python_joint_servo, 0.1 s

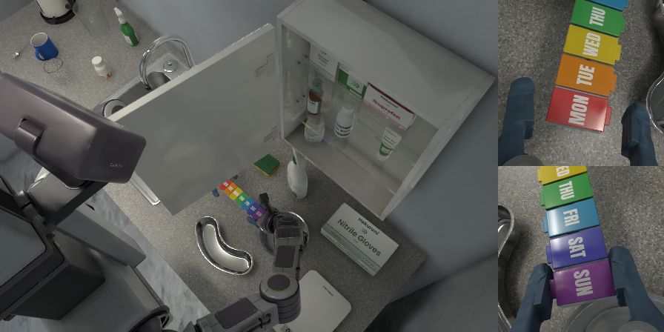R joints 74 18 59 63 13 -32 58, 427 -16 111, -5 73 -68, 100 7 -1, 44. L joints 86 32 37 78 -4 -28 67, 417 135 113, 5 -68 -74, -100 -7 0, 72. Torso joints 736. Base. Camera 222 -367 1303, 23 37 -90, 74 -67 -9
right.servo_j([1.290, 0.309, 1.032, 1.093, 0.231, -0.558, 1.011])
right.gripper.move(0.044)
left.servo_j([1.507, 0.561, 0.639, 1.368, -0.071, -0.485, 1.173])
left.gripper.move(0.072)
torso.move(0.736)
base.move(0.000, 0.000, 0.000)

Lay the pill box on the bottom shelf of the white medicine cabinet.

right.servo_j([1.300, 0.362, 1.040, 1.143, 0.219, -0.549, 1.008])
right.gripper.move(0.034)
left.servo_j([1.658, 0.648, 0.599, 1.498, -0.024, -0.508, 1.169])
